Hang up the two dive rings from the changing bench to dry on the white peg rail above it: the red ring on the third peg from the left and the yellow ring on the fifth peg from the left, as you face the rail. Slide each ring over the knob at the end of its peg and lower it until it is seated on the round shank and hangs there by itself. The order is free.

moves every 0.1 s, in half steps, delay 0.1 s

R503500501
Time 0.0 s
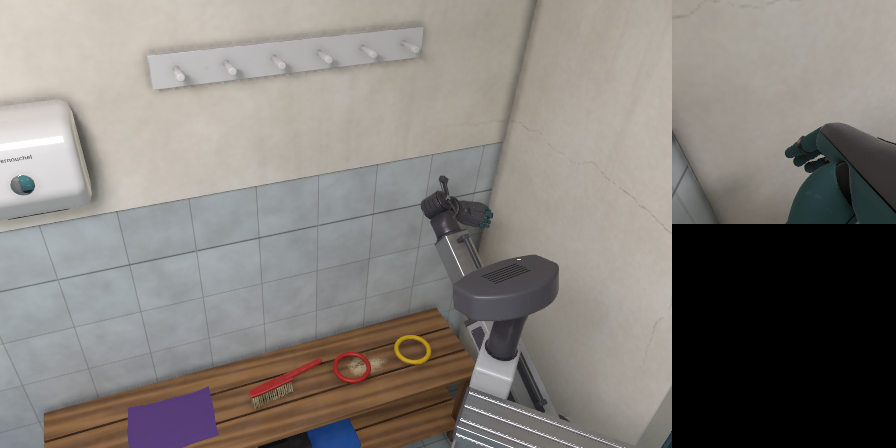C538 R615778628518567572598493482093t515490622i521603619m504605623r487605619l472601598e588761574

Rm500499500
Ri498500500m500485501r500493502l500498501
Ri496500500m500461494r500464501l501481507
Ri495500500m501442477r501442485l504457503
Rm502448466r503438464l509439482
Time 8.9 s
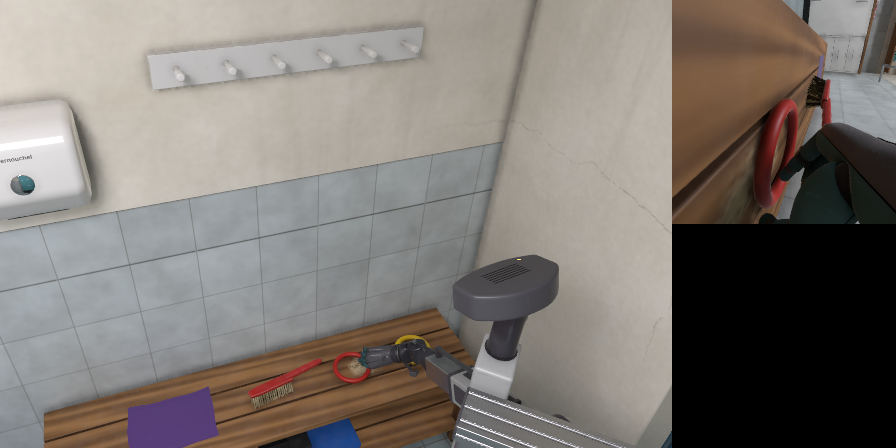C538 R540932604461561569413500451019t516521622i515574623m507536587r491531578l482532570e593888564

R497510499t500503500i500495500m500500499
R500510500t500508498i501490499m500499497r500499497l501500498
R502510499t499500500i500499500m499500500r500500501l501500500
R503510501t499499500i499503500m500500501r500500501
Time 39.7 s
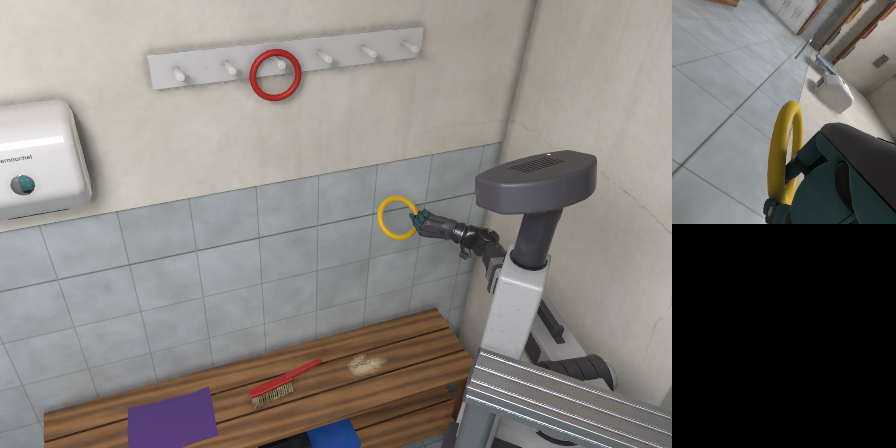C538 R569771615457495590410492457000t517535622i518563623m507532570r492529564l483531557e622773558

R481396495530506524500
R481396495530508524500
R481396495527508524500
R481396495525508525500
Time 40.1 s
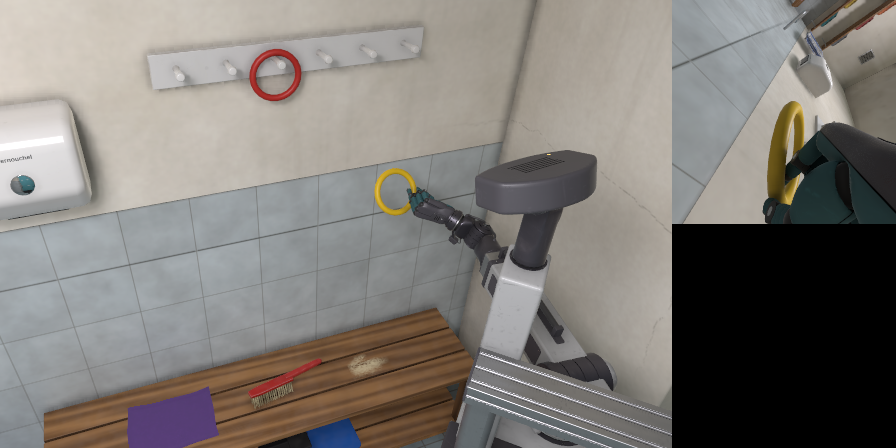C538 R565747613465469588410486459000t518535622i518563623m507532570r492529564l483531557e616766556

R482396496523510524500
R480396497523510524500
R479394500520510523500
R479394500518508524500
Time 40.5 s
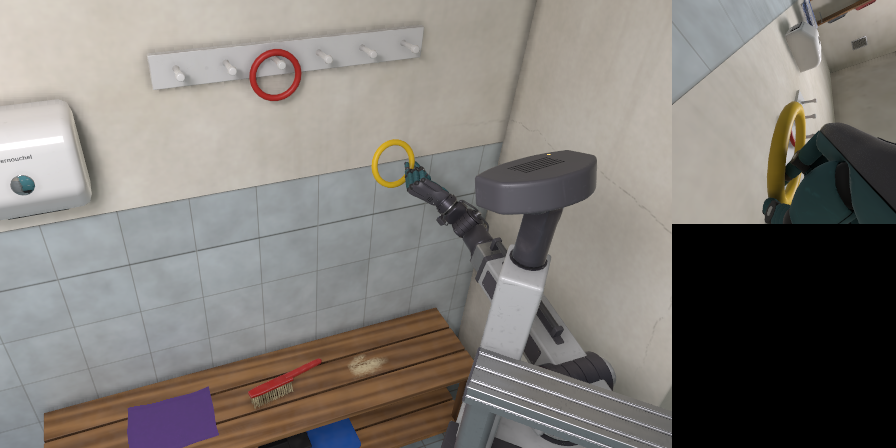C538 R560724612477450584410478462000t518535622i518563623m507532570r492529564l483531557e608757556

R478394498516508523500t503521491
R478394501516510523500
R476394502513510523500
R475394505510508522500
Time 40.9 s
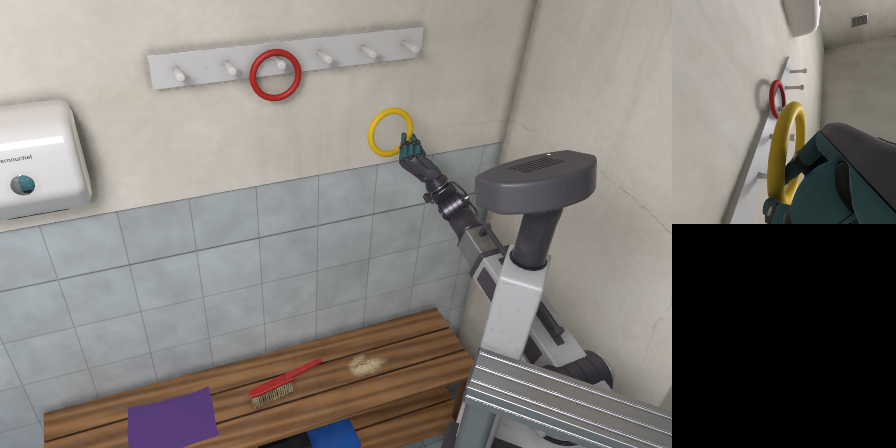C538 R555701611491439578413467464000t518535622i518563623m507532570r492529564l483531557e598746558

R474394508507508521500
R474394510505508520500
R474396515505506518500
R473402522505504513500
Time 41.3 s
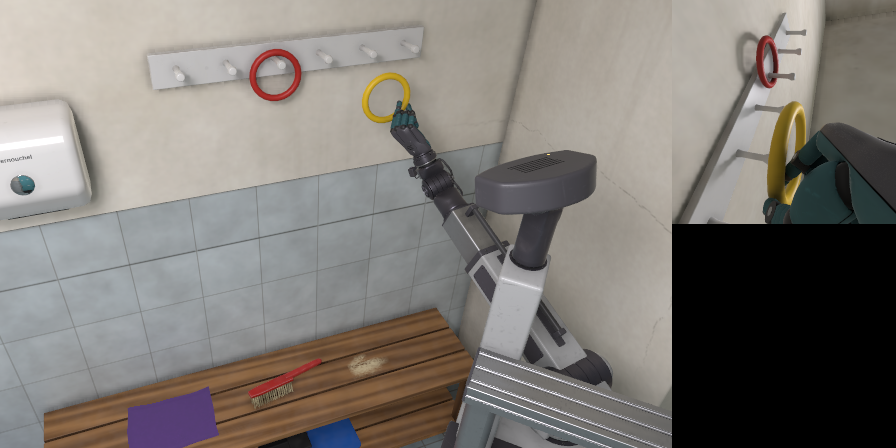C538 R549677612504435576416456467000t518535622i518563623m507532570r492529564l483531557e586731560

R472418532504502507500
R473438541
R475462549
R479486556
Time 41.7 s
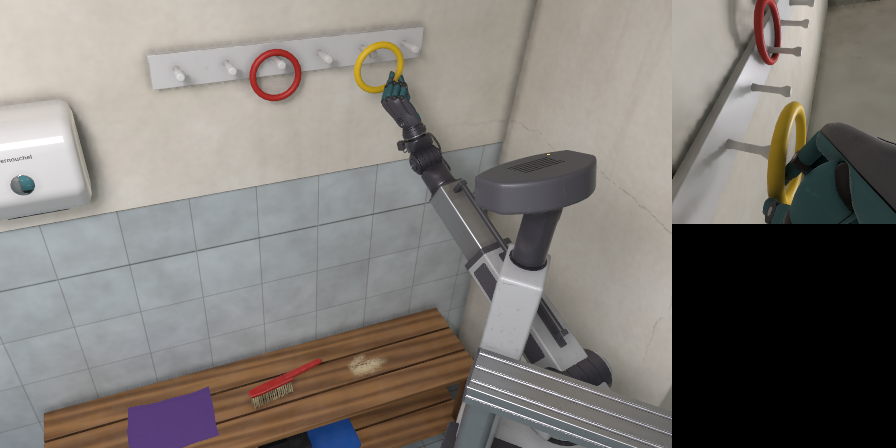C538 R543661619508433574418453467000t518535622i518563623m507532570r492529564l483531557e577717568

R484502553
R488506548
R489506541
R491504537t502521491i501479493
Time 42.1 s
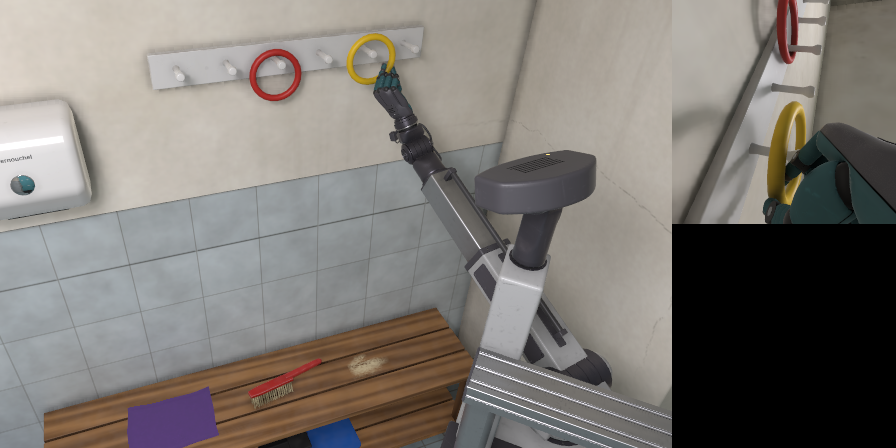C538 R539662630508433574418454467000t518535622i518563623m507532570r492529564l483531557e572715578

R496502525
R500500512
hold
hold
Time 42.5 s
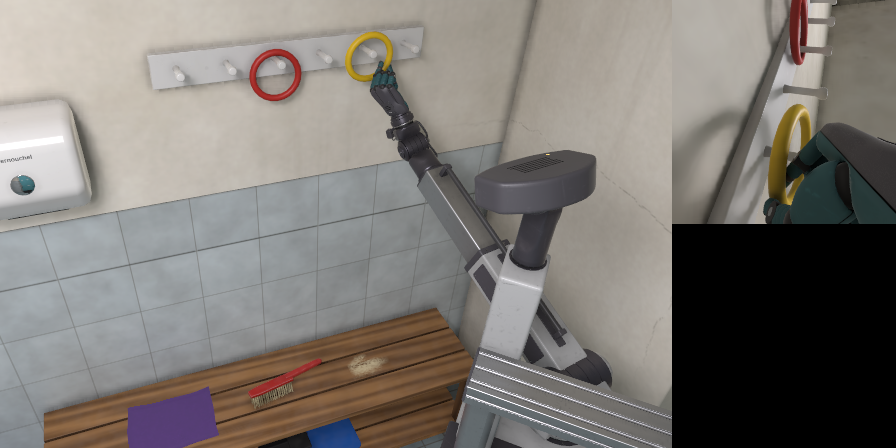C538 R537662634508433574418454467000t517535622i516563622m507532570r492529564l483531557e570715583

hold
hold
R505498502
R508498502
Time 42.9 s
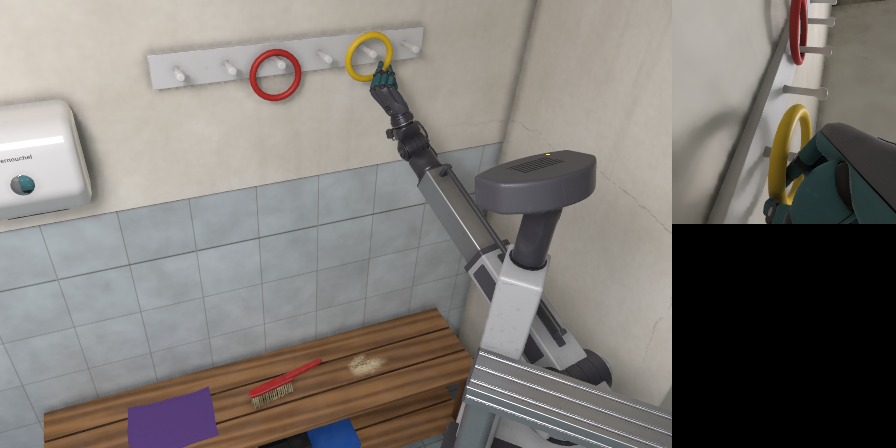C538 R537662634508433574418454467000t517535622i516563622m507532570r492529564l483531557e570715583

Rt501521491i503480494
hold
hold
hold
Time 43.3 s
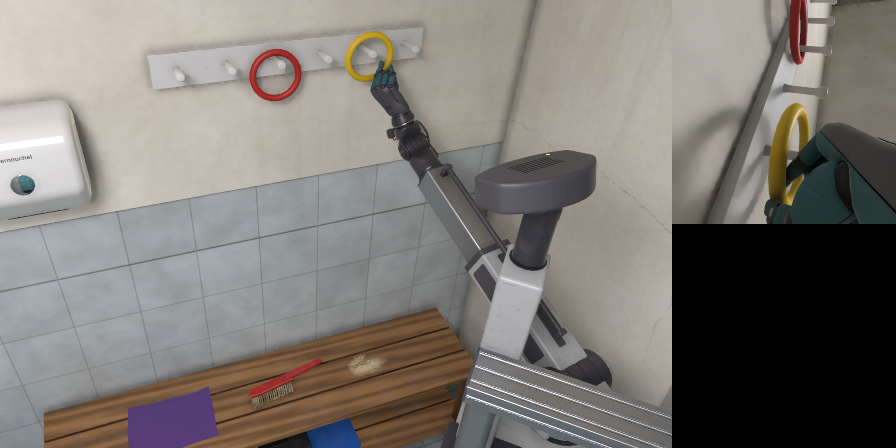C538 R537662634508433574418454467000t516535622i516563622m507532570r492529564l483531557e571715583

R504502502
R502506503
R502510503
R502510503
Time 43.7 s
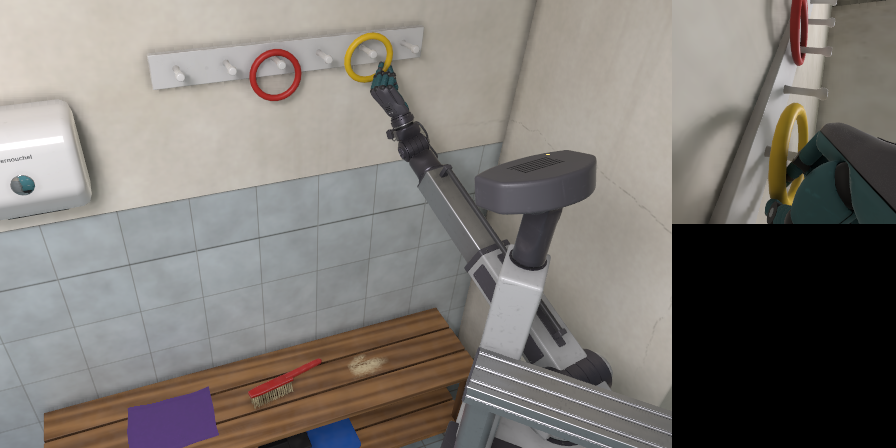C538 R537663634508433574418454467000t516535622i516563622m507532570r492529564l483531557e570716583

R503510505
R501510506
R501510506t502520492i504479494
R502510503
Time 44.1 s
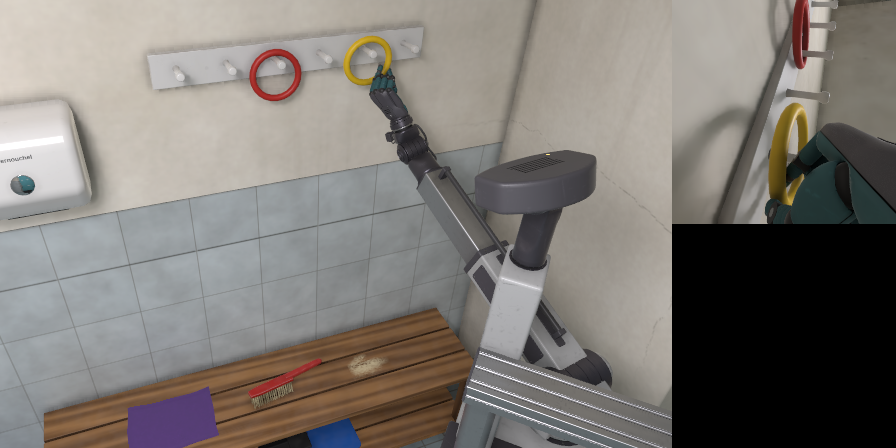C538 R537666635508433574418454467000t516535622i516563622m507532570r492529564l483531557e570718584

R502510503
R502510503
R503510505
R503508505
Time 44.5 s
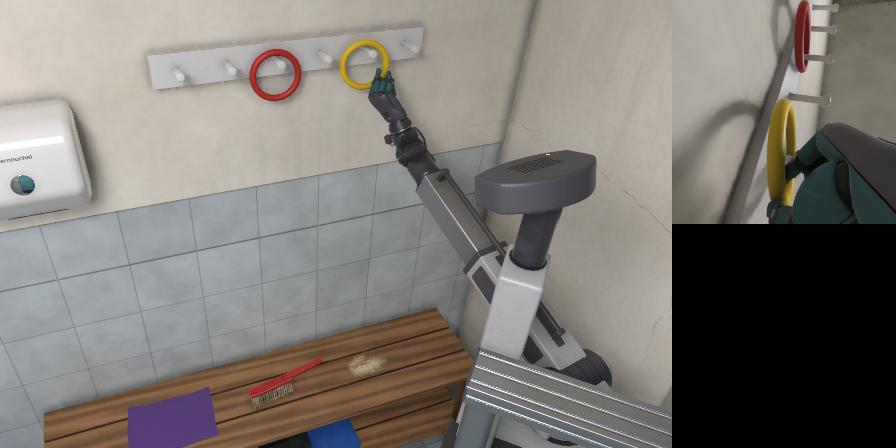C538 R536668635508433574418454467000t514535622i519563623m507532570r492529564l483531557e570720584

R502508503
R504498502
hold
Rt505520491i501479493
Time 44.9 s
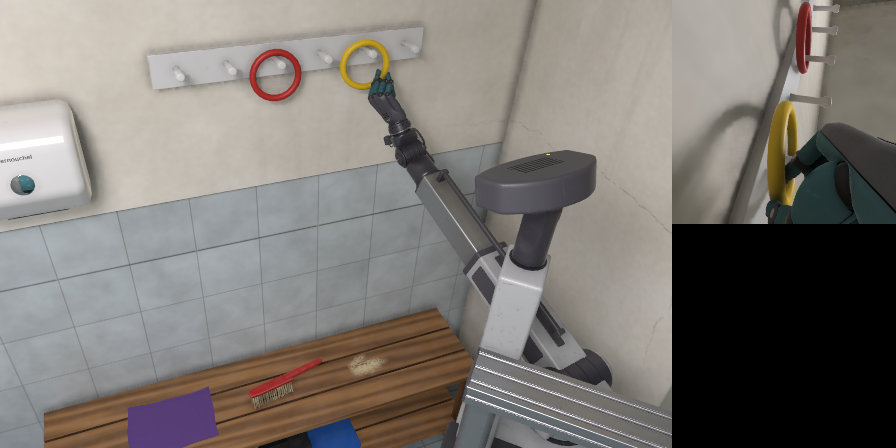C538 R536669636508433574418453467000t514535622i518563623m507532570r492529564l483531557e569721585

hold
hold
hold
R503500501t504519493i502482495
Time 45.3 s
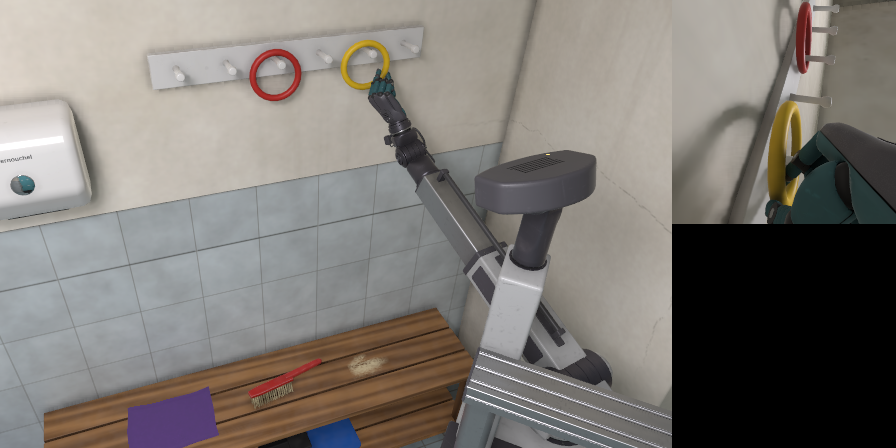C538 R536669636508433574418453467000t515534622i517563622m507532570r492529564l483531557e570721585

Rt501509497i500492498r500500499
Rt499500500i499500500r500500499l500500499
Rt500499500i499500500r499500500l499500500
Rt500499500i501500500r499500500l500500501
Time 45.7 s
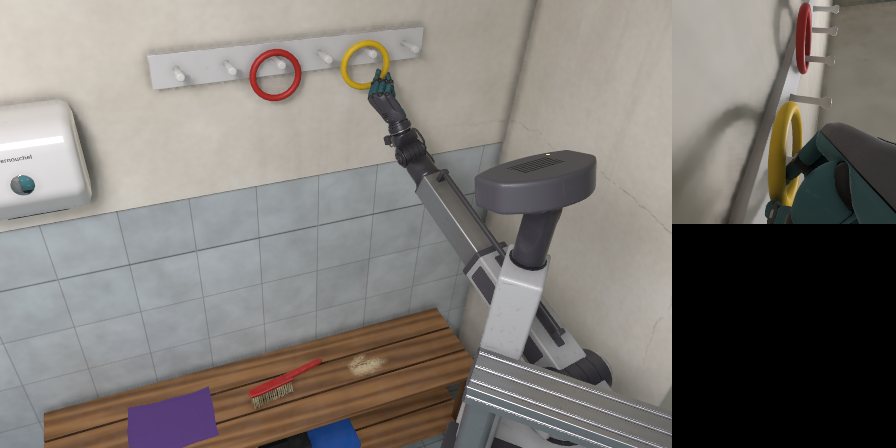C538 R536669636508433574418454467000t514533622i516564623m507532570r492529564l483531556e569721585

Rt501499500i501500500r500500501l500500501
Rt501499499i501502500r501500500
Rt501494499i500506500m500500503r500500502l501500502
Rt500492500i499508500m500502509r500500505l500500505
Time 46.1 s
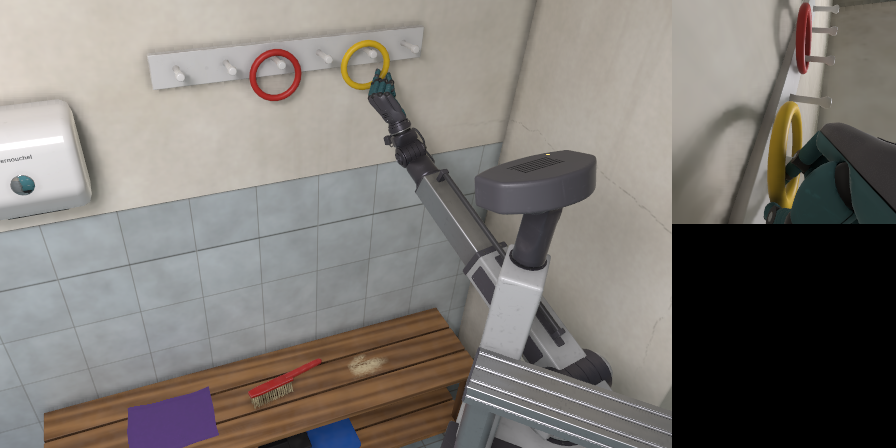C538 R536669636508433574418453467002t515532622i518565623m507532570r492529565l483531557e569721585

Ri498505500m500501511r499502509l500500509
Rt500497501m500502511l500499508
Rt500499500i499499499m500503508r499502506l500501507
Ri499499500l500501505
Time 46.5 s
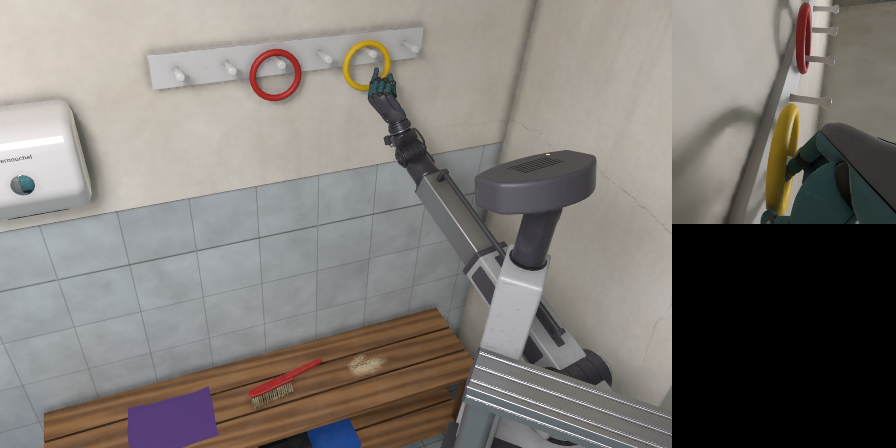C538 R536669636508433574418453467013t515524622i516571623m507534582r492530574l483530565e569721585

Rm500501503r500501503l500502504
Rm500501502
Rl500501502
hold
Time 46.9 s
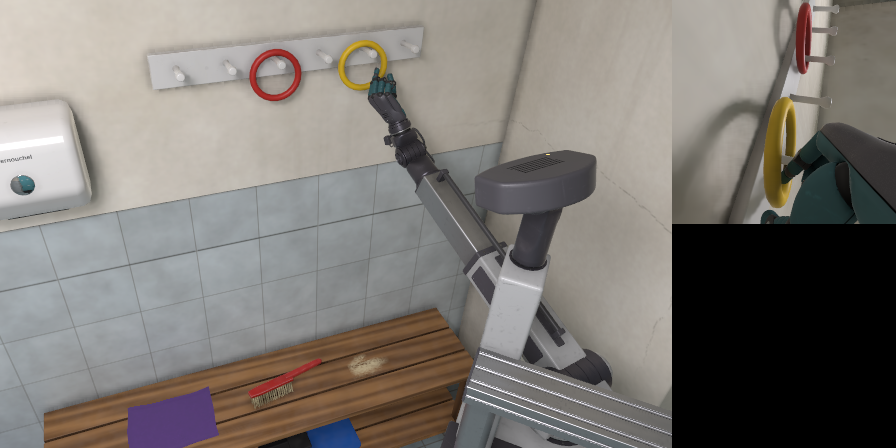C538 R536669636508433574418453467014t515524622i515571623m507536586r492531578l482532569e569721585

hold
Rl500500501
hold
R508500493t500499500i500501500
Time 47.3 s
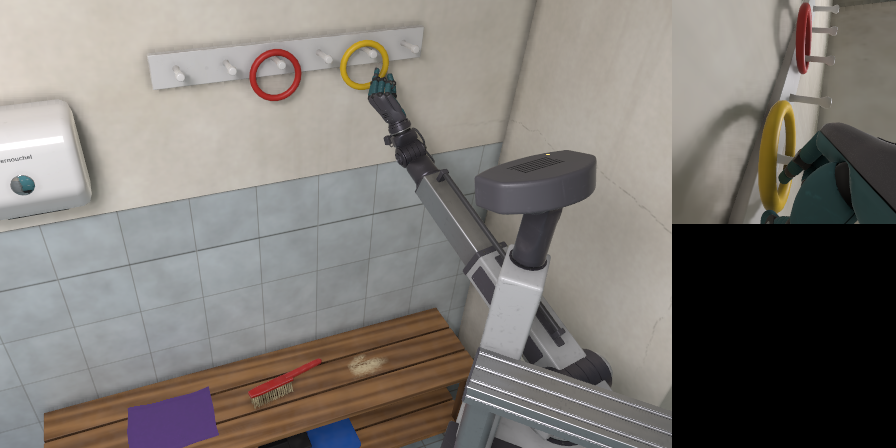C538 R536669636508433574418453467014t515524622i515571623m507537586r492532578l482532570e569721585

R515508478t500495500i500505500
R522518458t500492500i500508500
R529528438t500489500i500511500
R534538426t500489500i500511499
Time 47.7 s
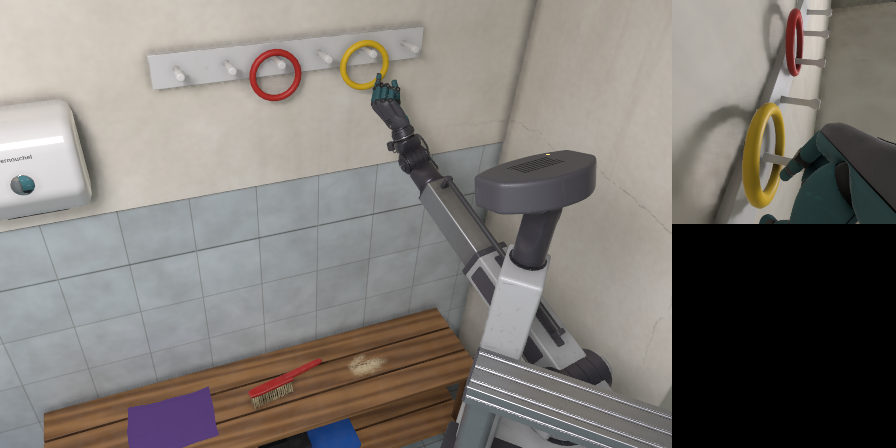C538 R539671629508433574418454467022t515519622i515576623m507537587r492532578l482532570e572723580

R536548422t500488500i500511499
R534554426i500508499
R529556433
R524550445501500502500
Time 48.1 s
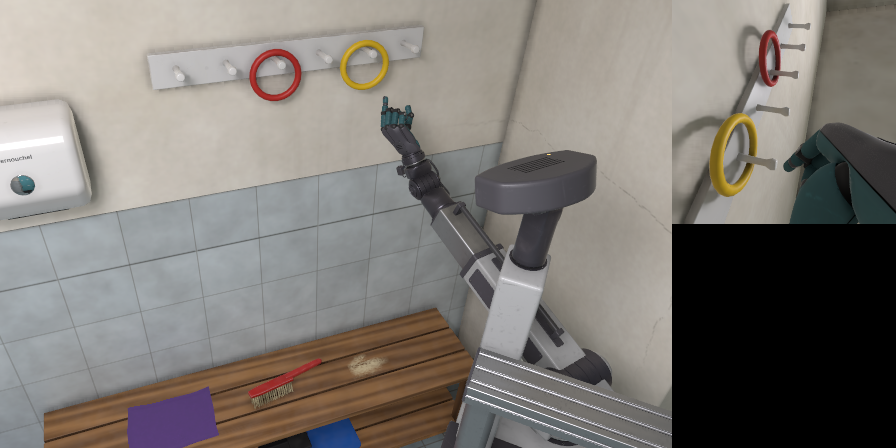C538 R545682612508433574418454467041t515506622i515588622m507537587r492532578l482532570e579732563

R519538461i500501500
R515526478
R508510491
hold
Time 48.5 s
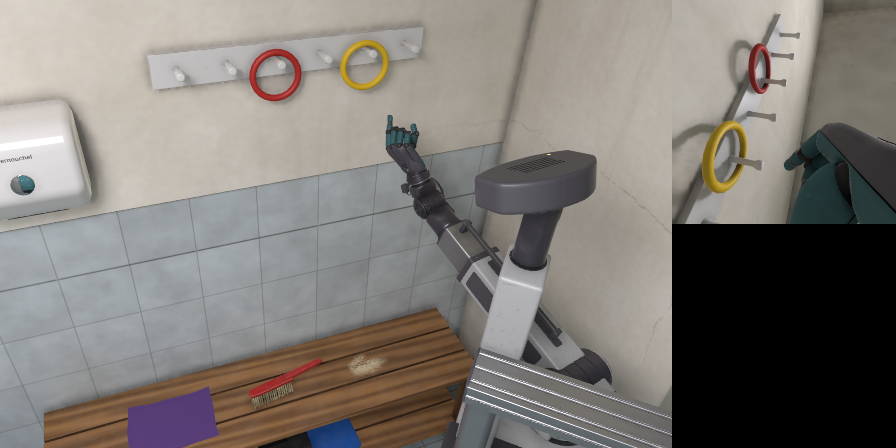C538 R548690604508433574418453467043t515505622i515589622m507537587r492532578l482532570e582741554

R504498502
hold
hold
hold
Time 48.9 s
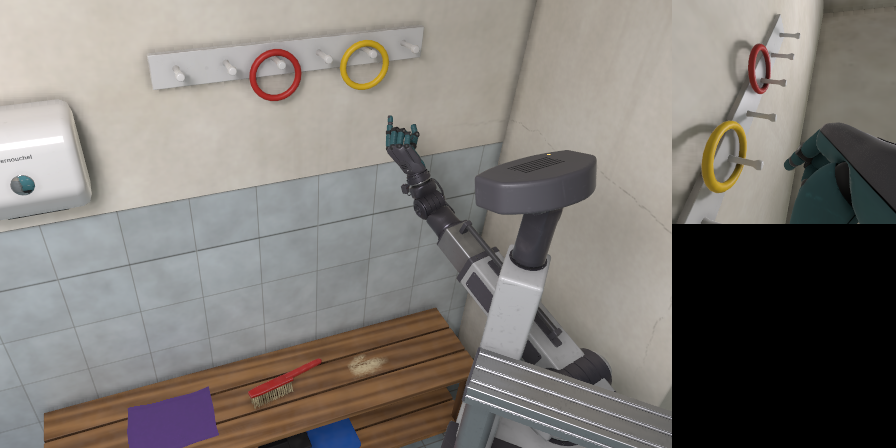C538 R548690604508433574418453467043t515505622i515590622m507537587r492532578l482532570e582741554

hold
hold
hold
hold
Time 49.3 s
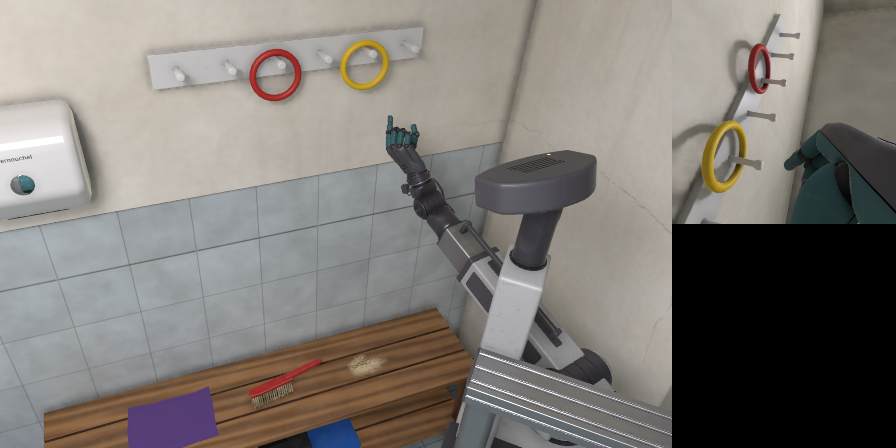C538 R548690604508433574418453467043t515505622i515590622m507537587r492532578l482532570e583741554

hold
hold
hold
hold
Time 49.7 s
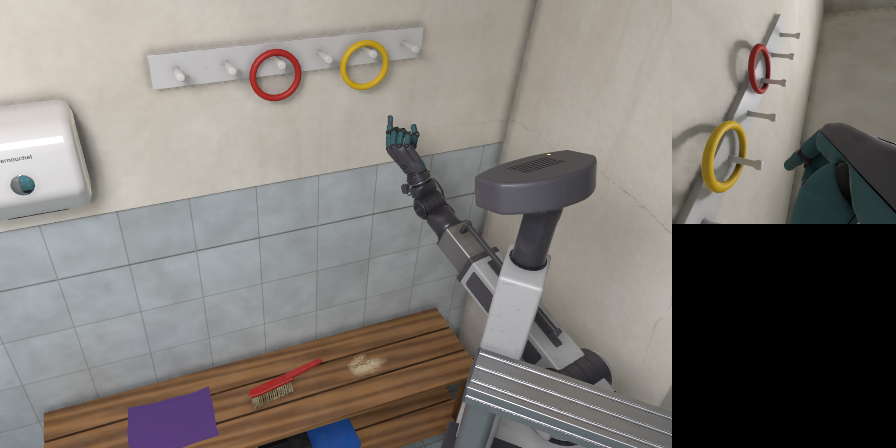C538 R548690604508433574418453467043t515505622i515590622m507537587r492532578l482532570e583741554

hold
hold
hold
hold
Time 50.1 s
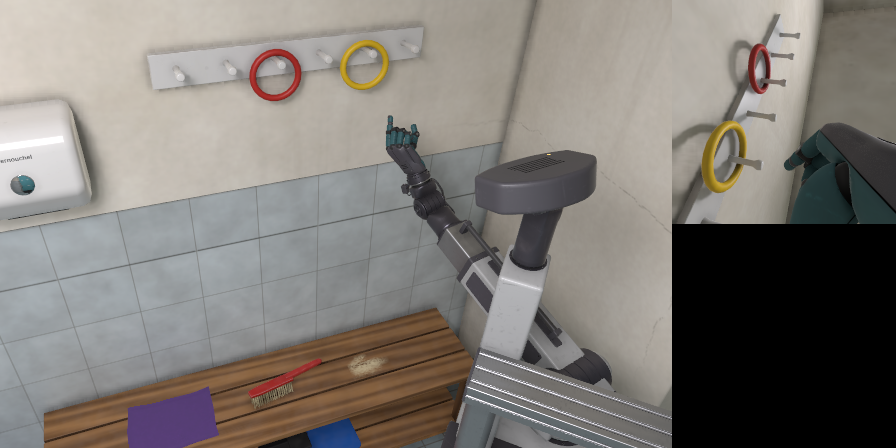C538 R548690604508433574418453467043t515505622i515590622m507537587r492532578l482532570e583741554

done
